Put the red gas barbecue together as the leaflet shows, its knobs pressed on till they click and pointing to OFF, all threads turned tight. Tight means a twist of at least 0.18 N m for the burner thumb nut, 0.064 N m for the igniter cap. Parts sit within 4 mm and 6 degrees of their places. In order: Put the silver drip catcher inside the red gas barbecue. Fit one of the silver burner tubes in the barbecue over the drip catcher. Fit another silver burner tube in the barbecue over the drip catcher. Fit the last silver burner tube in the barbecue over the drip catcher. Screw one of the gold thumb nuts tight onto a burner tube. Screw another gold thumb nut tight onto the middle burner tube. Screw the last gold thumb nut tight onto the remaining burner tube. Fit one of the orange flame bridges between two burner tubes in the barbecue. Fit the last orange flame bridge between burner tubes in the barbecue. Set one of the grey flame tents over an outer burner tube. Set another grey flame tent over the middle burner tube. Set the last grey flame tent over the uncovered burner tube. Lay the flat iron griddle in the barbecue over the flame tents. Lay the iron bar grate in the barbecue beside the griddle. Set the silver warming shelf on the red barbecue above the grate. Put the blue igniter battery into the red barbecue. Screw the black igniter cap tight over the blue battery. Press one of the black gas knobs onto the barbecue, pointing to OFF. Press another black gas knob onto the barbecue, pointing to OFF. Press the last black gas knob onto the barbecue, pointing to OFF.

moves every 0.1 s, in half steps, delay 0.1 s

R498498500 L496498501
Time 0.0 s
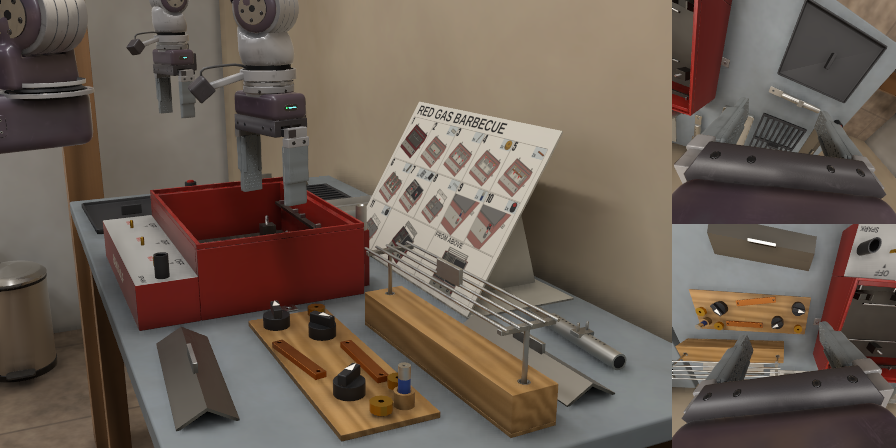C516 R481563493500600500438500579094e441450508 L415557653500600500438500579094e380445628

R496492501 L498492500
R496478501e498480500 L498480500e500482500
R496464499e500466500 L496464499e500466500
R498458499e502460500 L496458499e500458500
R498464500e504462499 L498464500e502462501
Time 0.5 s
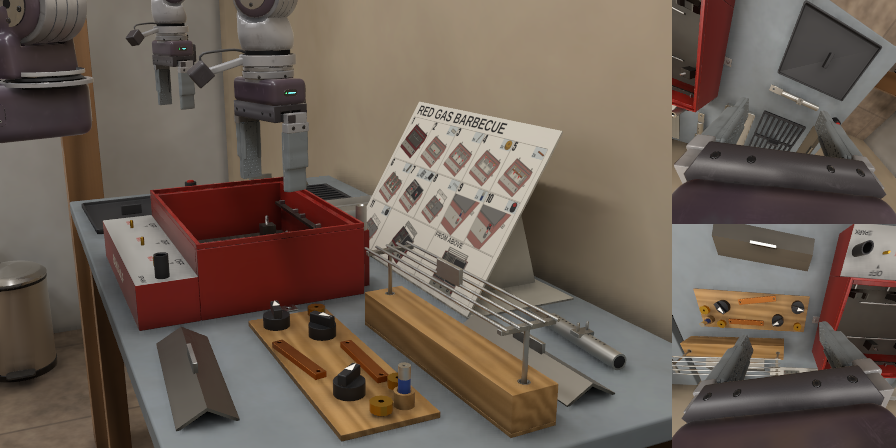C516 R480558492500600500439500579094e441446508 L415552653500600501438500579094e379441628

R498476500e502474500 L498476500e503476503
R496490501
hold
hold
hold
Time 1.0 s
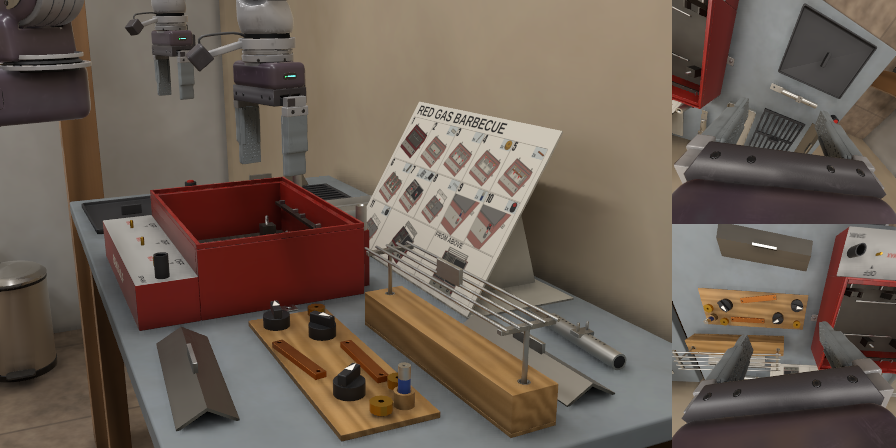C516 R480554493500600500439500579094e441441508 L416548653500600500438500579094e380436628

B500500499
B504496491
B512489475
B520482457
B525477446
B526475442
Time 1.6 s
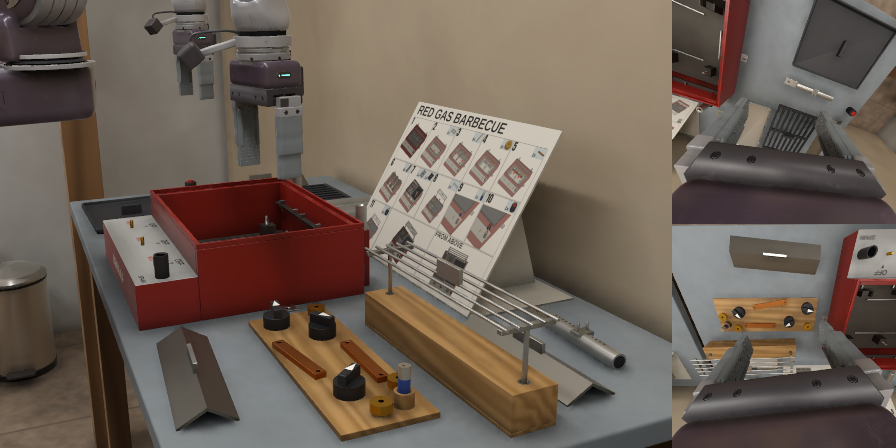C516 R481553481501600500446501584094e444441501 L431547646501600500446500584094e391436625

B525476445
B520481456
B512489473
hold
hold
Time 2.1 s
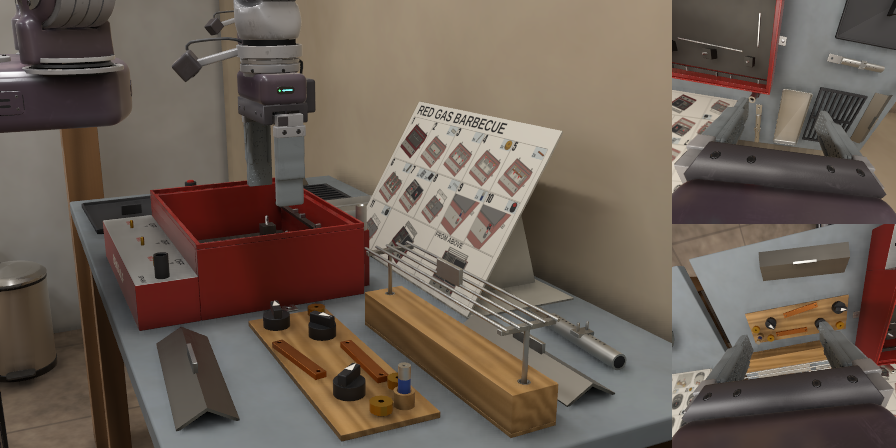C516 R484554459500600500460500592094e449441484 L461548630500600501460499592094e419436616

hold
hold
hold
R503502497
hold
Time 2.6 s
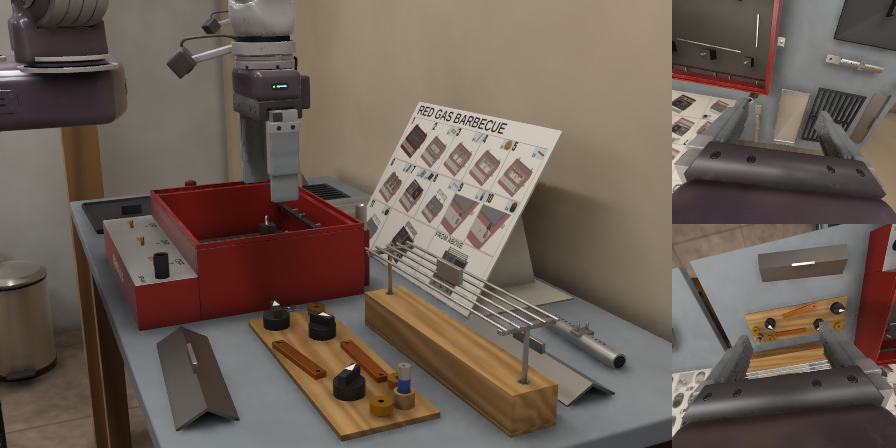C516 R483554460500600500460500592094e449441484 L460548631500600500460500591094e419436616

hold
hold
hold
L501514514500500500470
L505532530
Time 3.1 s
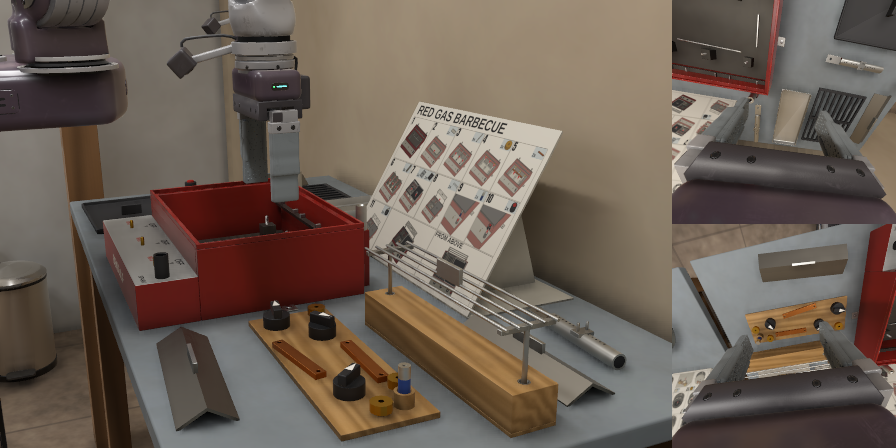C516 R483554460500600500460500592094e449441484 L460549632500600500460500591076e420437617

L510554549
L511568565
L513576573
L514580575
L513582571
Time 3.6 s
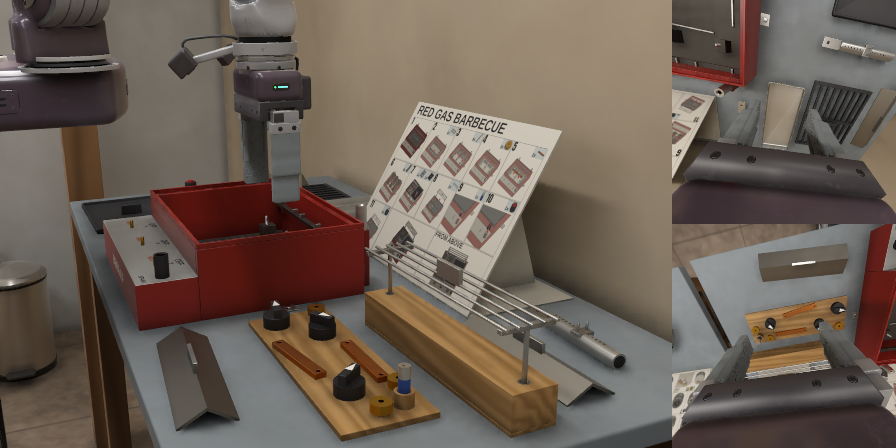C516 R483554460500600500460500592094e449441484 L464567649500600500460500591064e430453630

L511586565
L510590559
L510592551
L507588537
L503576522
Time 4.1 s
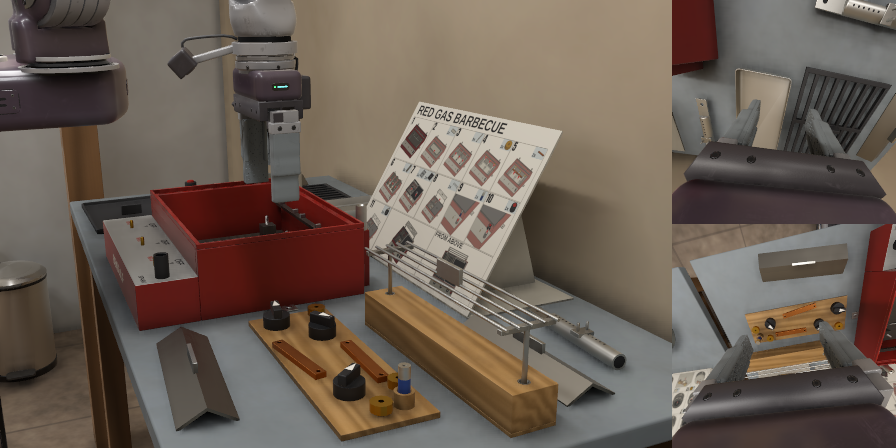C516 R483554460500600500460500592094e449441484 L467590663499600500460500591064e435473640

L500556510
L499536502
L498516500500500498500
L498504500
hold
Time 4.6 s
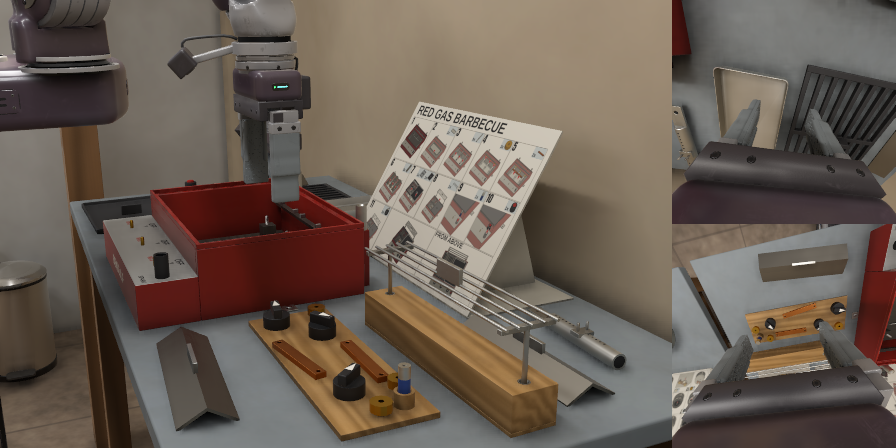C516 R483554460500600500460500592094e449441484 L468601665500600500460500591064e436486643

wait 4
L498496500
hold
hold
hold
L500510502500500500460
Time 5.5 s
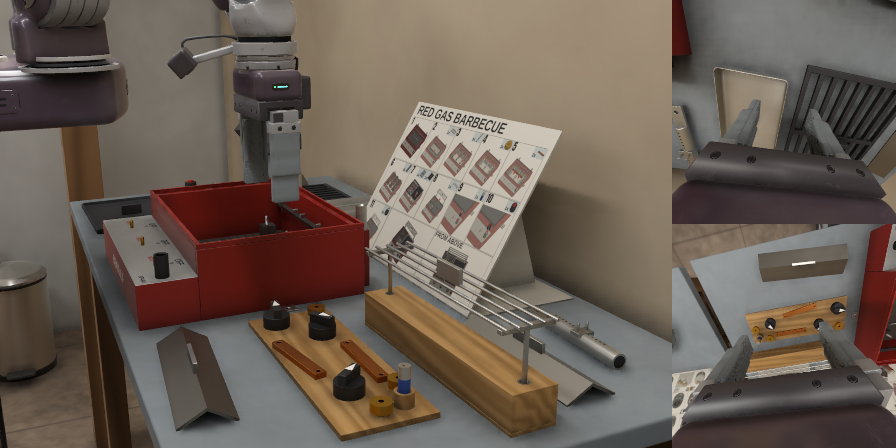C516 R483554460500600500460500592094e449441484 L468601665500600500460500591064e436485643

L505520503500500500460
L509530504500500500464
L510536506
L507534504
L500526502
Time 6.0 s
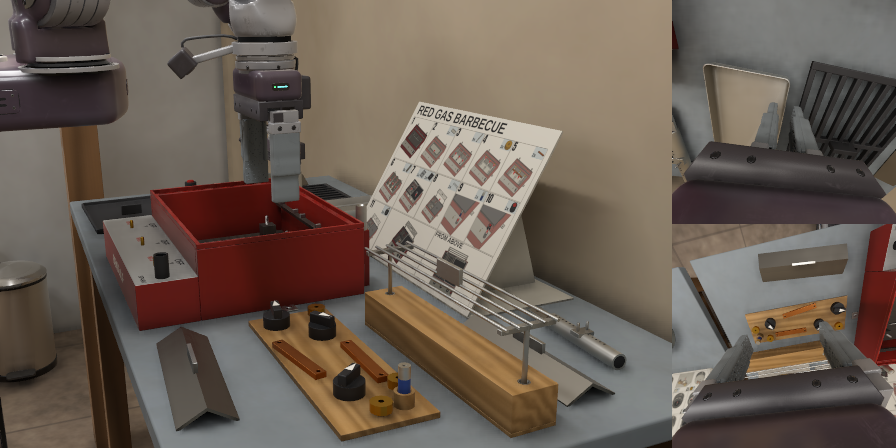C516 R483554460500600500460500592094e449441484 L470607666500600500460500592020e437493643

L498516500
L498508500
hold
hold
L498498500500500500480
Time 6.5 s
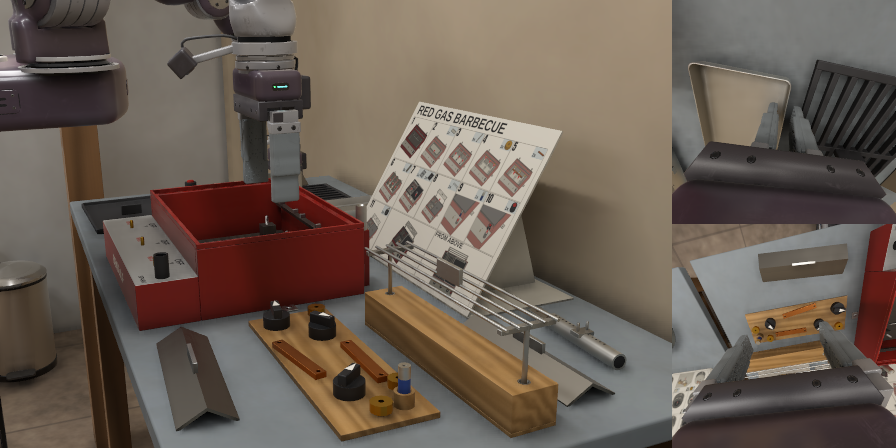C516 R483554460500600500460500592094e449441484 L470612666500600500460500591020e437498643

hold
hold
hold
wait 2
L498472499
L497442497500498500500
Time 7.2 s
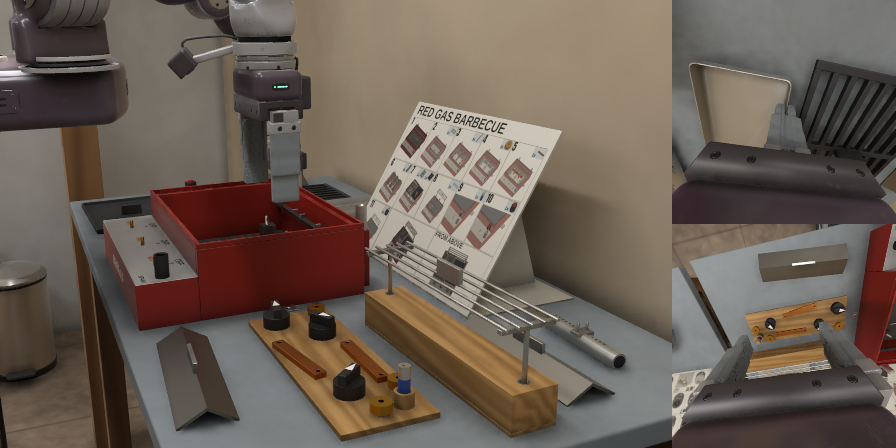C516 R483554460500600500460500592094e449441484 L470612666500600500460500592002e437498643

L498412490500492500500
L495390481500486500500
L496382464500476500500
L491388447498464500500
L491402426498452500500
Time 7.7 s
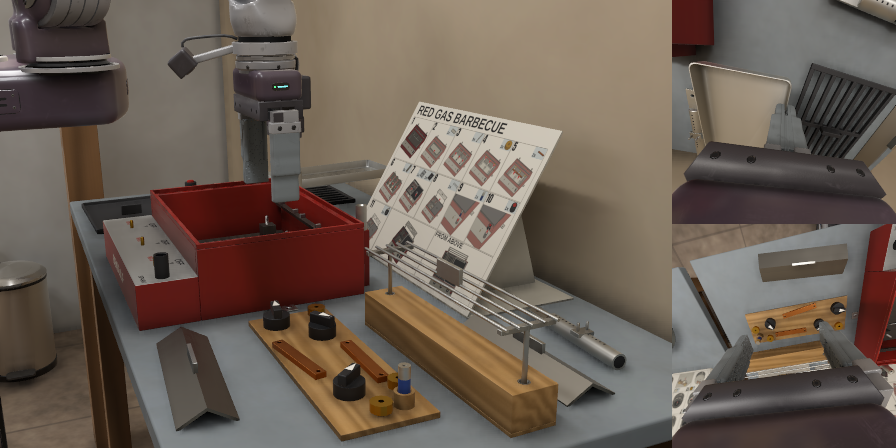C516 R483554460500600500460500592094e449441484 L469588662500600501450499586002e436474639

L488418408498442500500
L486434397498434500500
L483450387498430500500
L484466380498436500500
L483478379498444500500
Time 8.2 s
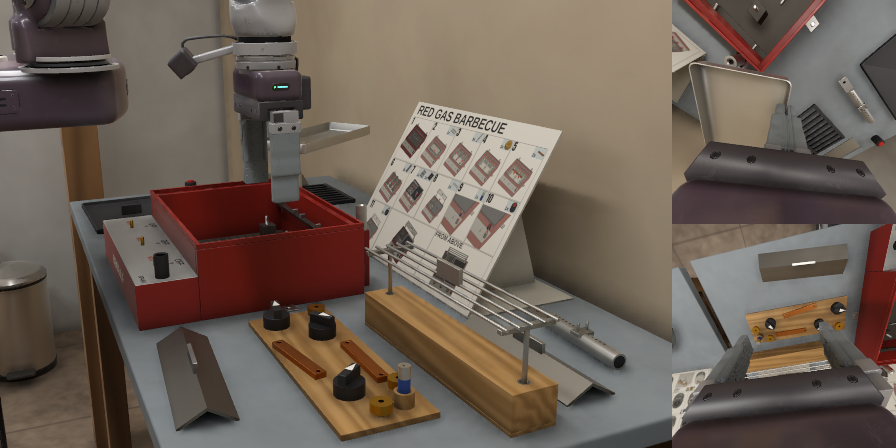C516 R483554460500600500460500592094e449441484 L467568636500600501411500546002e432452622

L483490379498454500500
L483498377498466499500
L483502377500476498500
L483506379500480498500
L483514377498484500500
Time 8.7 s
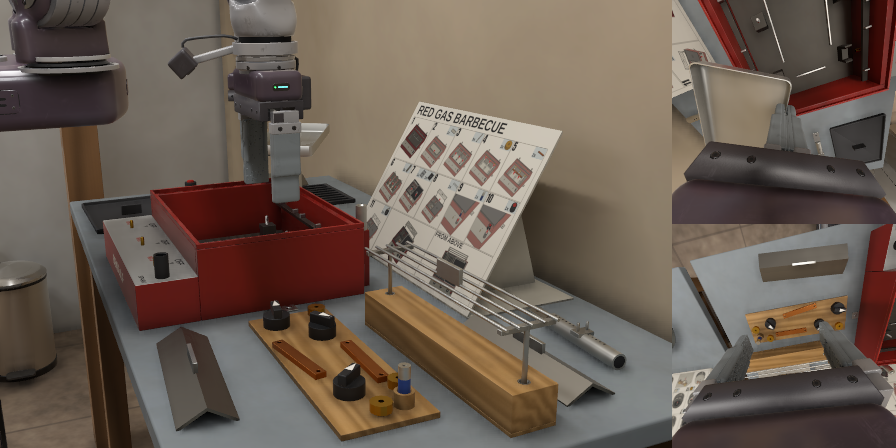C516 R483554460500600500460500592094e449441484 L463566603500600501400500508002e431447601

L483518379498486500500
L484524380498484499500
L484532380498480499500
L485542384498474499500
L484552391500470498500
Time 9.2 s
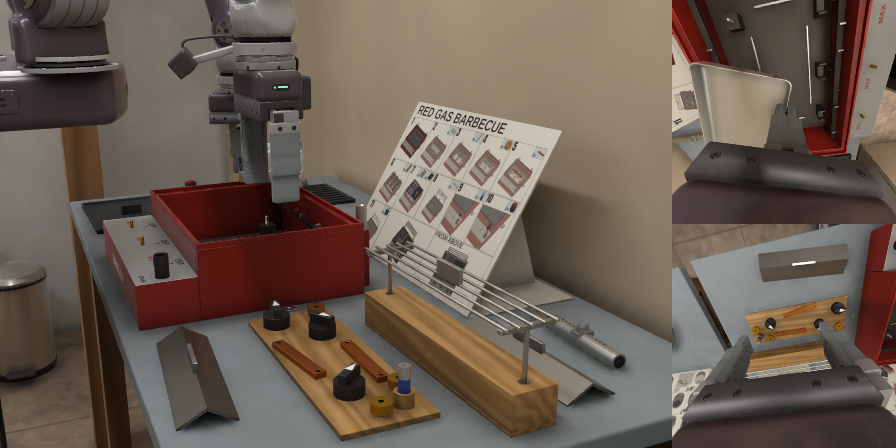C516 R483554460500600500460500592094e449441484 L459572570499600501400499491002e431452579

L485568405500466498500
L489582418498466499500
L491586445498474499500
L495578468500484498500
L497560486499492496500
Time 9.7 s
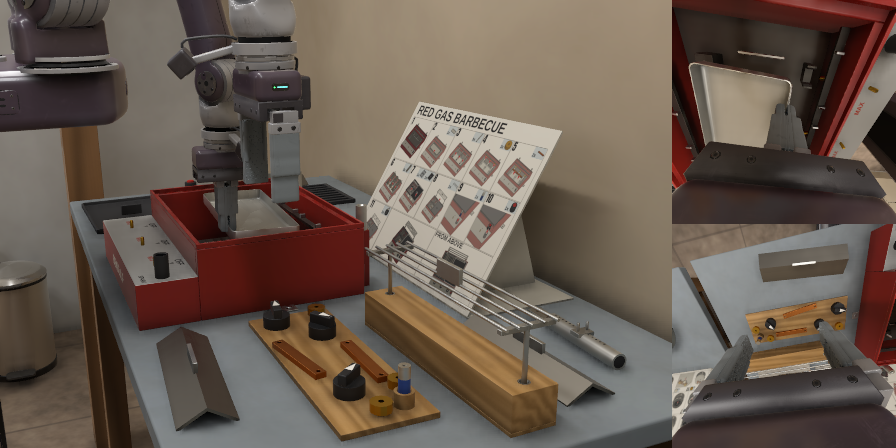C516 R483554460500600500460500592094e449441484 L456592546499600500407499463002e433471561

L497540497
L498520500
hold
hold
hold
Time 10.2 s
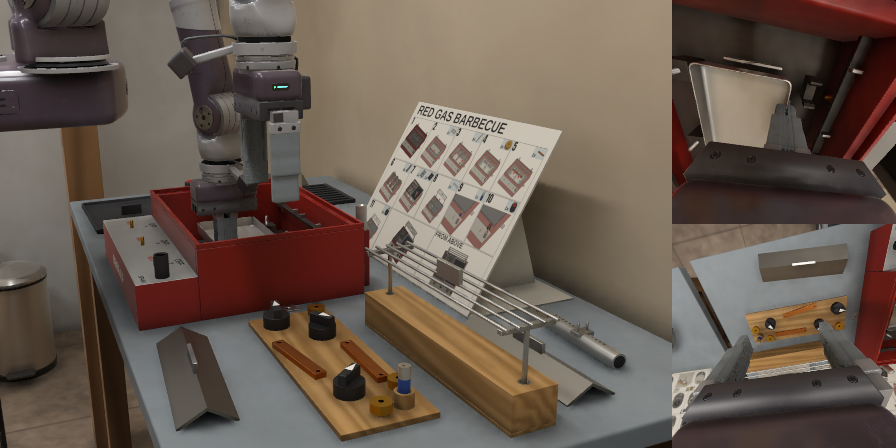C516 R483554460500600500460500592094e449441484 L456602544500600500408500460002e434480558

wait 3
L496500499
L495502497500498502500
L496504499
L496506501500500500500
L496508501
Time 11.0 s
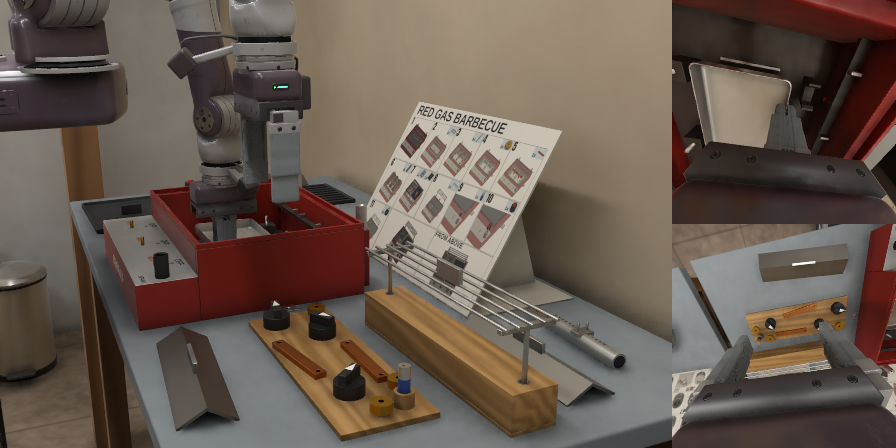C516 R483554460500600500460500592094e449441484 L456603544499600500409499459002e435481558

L498508500
L498508500
L498506500
L498506500
L499508502
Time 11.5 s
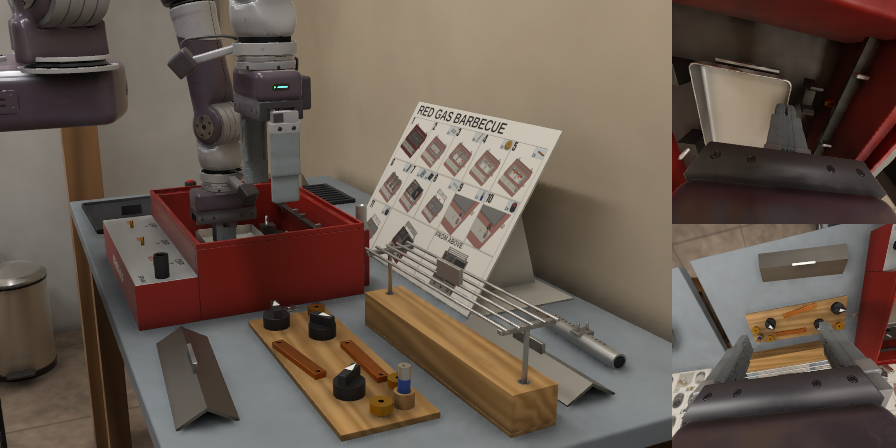C516 R483554460500600500460500592094e449441484 L456606543500600499409499459002e435483558

L499508502
L498508500
L496508501
L497498503
L497496503502500501500
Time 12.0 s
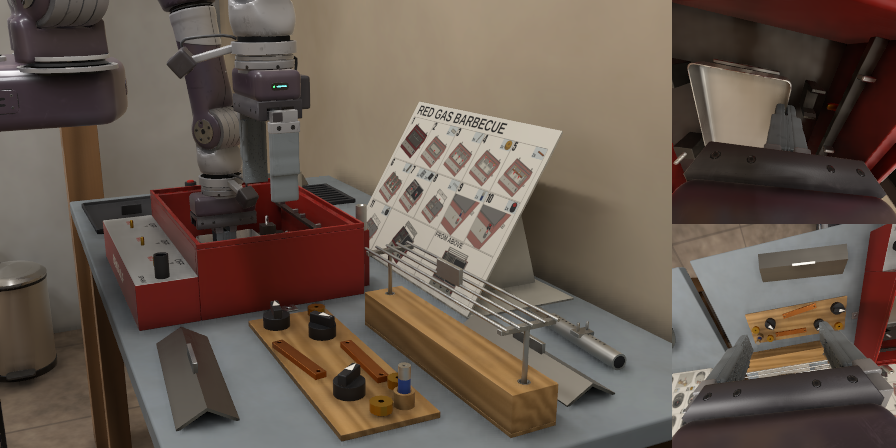C516 R483554460500600500460500592094e449441484 L456607543501600498409500459002e435485557

hold
hold
hold
hold
hold
L499496502500500502500
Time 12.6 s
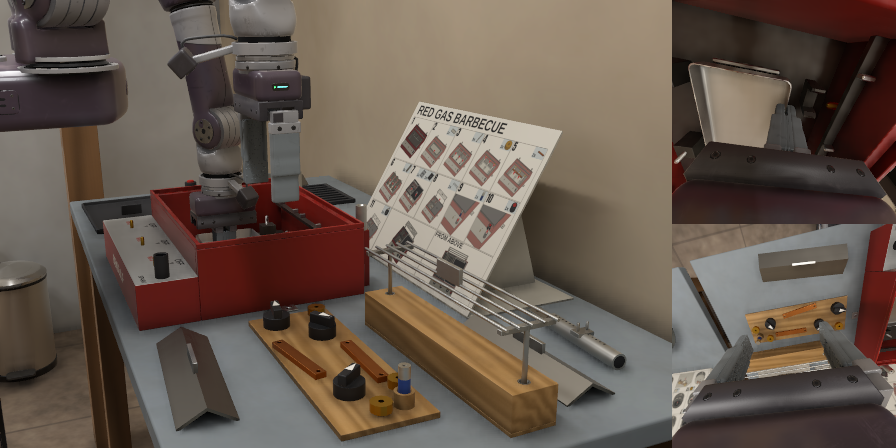C516 R483554460500600500460500592094e449441484 L456607544500600499409500459002e435485557

hold
L497498503
L497502503
L497504503
L499506502500500500500
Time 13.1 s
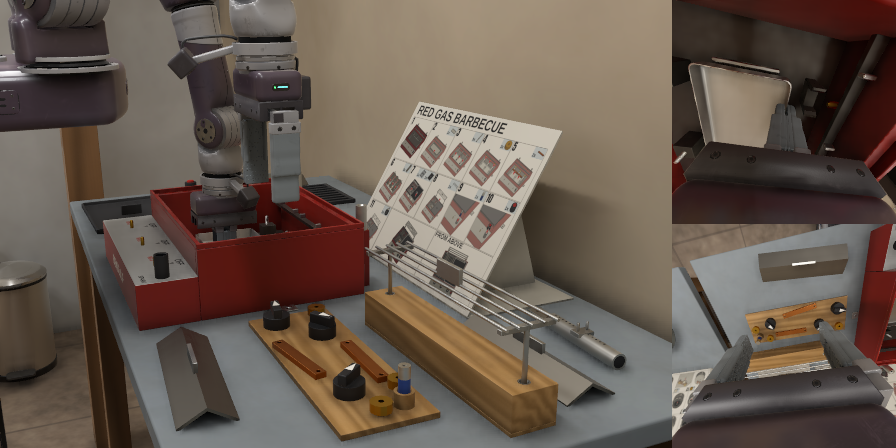C516 R483554460500600500460500592094e449441484 L456607544499600499409499459002e435485558

L498508500
L498506500
hold
hold
L498500500499500502510
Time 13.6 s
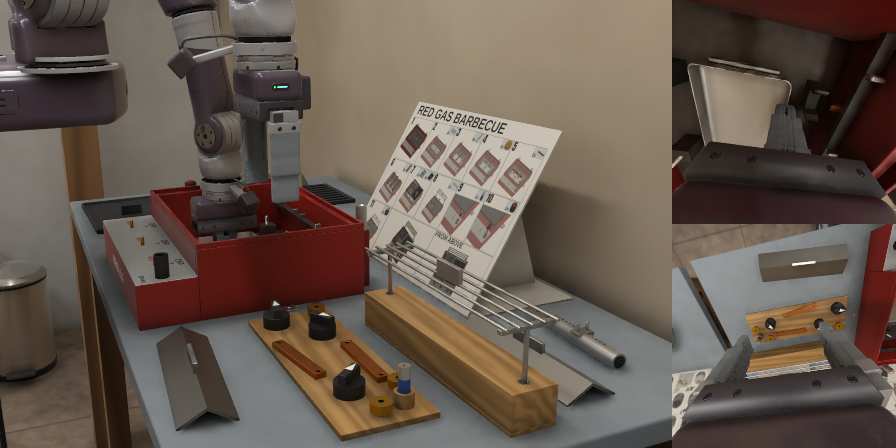C516 R483554460500600500460500592094e449441484 L456609544499600499409499459002e435486558

hold
L499500502500500500500
hold
L496496501
L498480500
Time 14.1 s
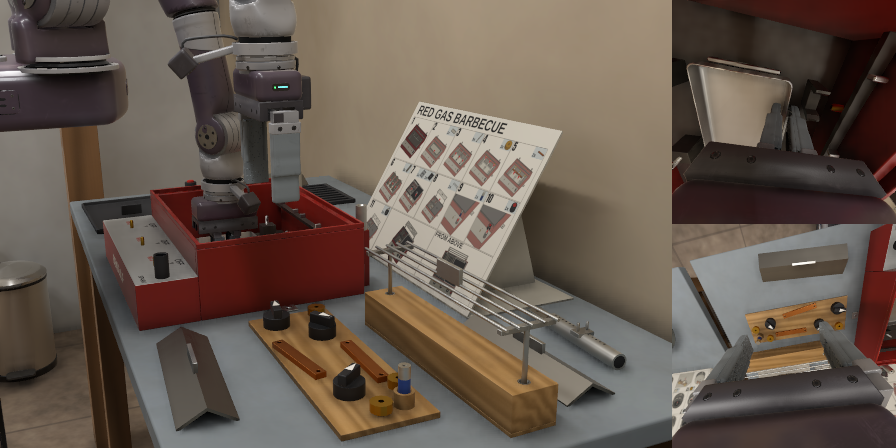C516 R483554460500600500460500592094e449441484 L456609544499600499409498459012e436487558

L498458500501500498500
L499442502
L499432502500500500540
L498426507500500500540
L495422514500500500540
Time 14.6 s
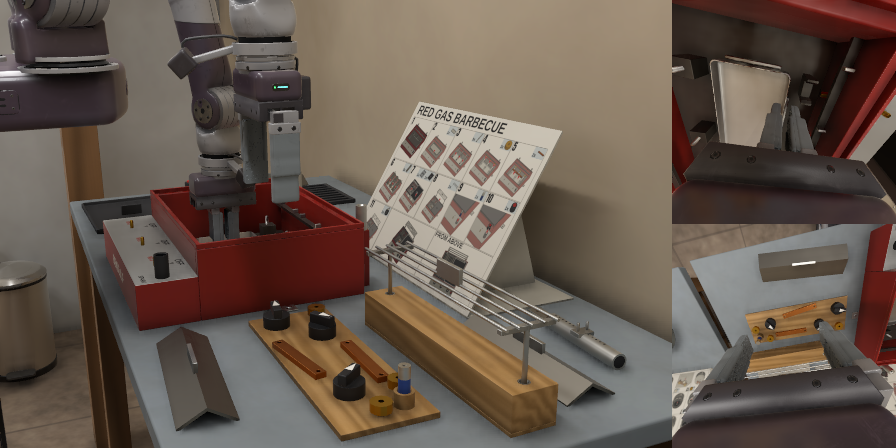C516 R483554460500600500460500592094e449441484 L456597544500600499409500459020e434476559

L490430545500502500513
L484446586502500501500
L479466610502494501500
L479480618500488502500
L477488621500482500500
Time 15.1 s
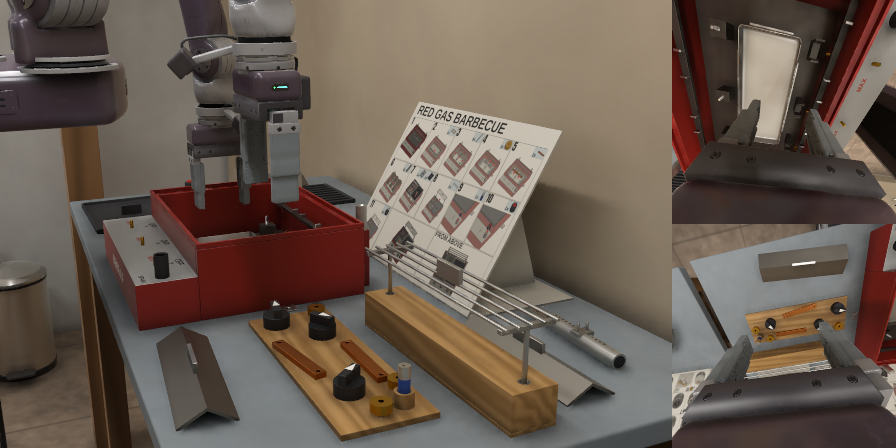C516 R483554460500600500460500592094e449441484 L453581560500600500409500458064e431459571

L477492621502476500500
L475492619502474501500
L475492619500472502500
L475494621500468502500
L476494623502468500500
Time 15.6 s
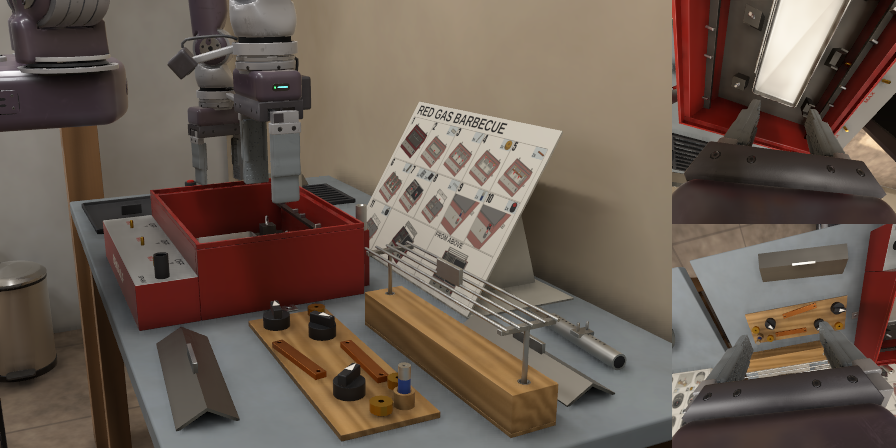C516 R483554460500600500460500592094e449441484 L447579592500600499420499440064e432453594

L475492621502468500500
L475492621502466501500
L473494621502466501500
L473494621502468500500
L475492621502470500500
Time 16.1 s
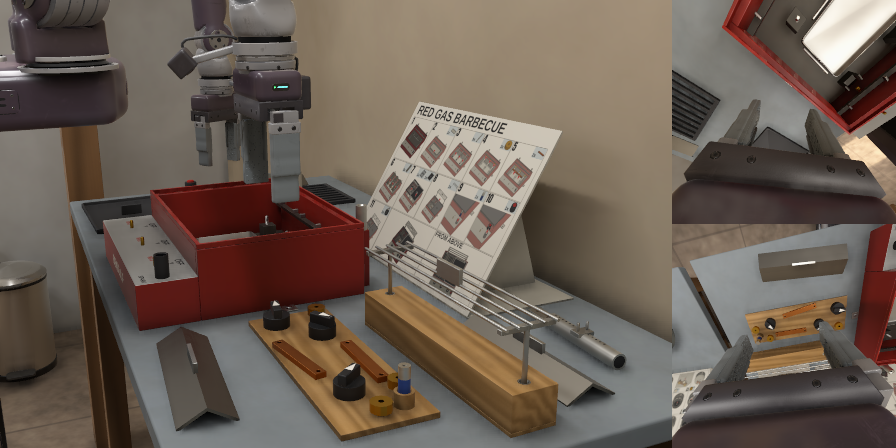C516 R483554460500600500460500592094e449441484 L441577625500600499442499418064e427451620

L475492621502472501500
L475492621502474501500
L477492621502478500500
L477494619502484500500
L477494610502490501500
